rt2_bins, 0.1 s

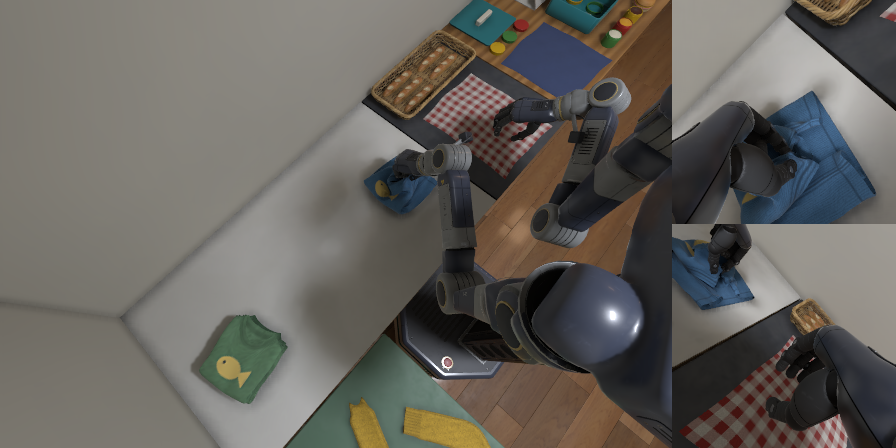R 311 -301 118, 13 5 -99, 93 35 14, 32, tips 15 24 124, 21 70 125, 4 70 125, -13 71 122, -28 73 109. L 444 -57 43, -11 1 -99, -99 7 11, 0, tips 16 -40 123, 17 -56 124, 7 -45 63, -10 -43 56, -22 -42 51. Base. Camera 247 420 930, 27 -23 -94, -72 -69 -4

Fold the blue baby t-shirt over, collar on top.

0 128 128 128 128 128 128 170 128 128 128 128 128 128 128 128 128 128 128 128 128 128 128 127 127 129 129 125 128 255 128 128 128 128 128 128 128 128 128 128 128 128 128 128 128 128 128 128
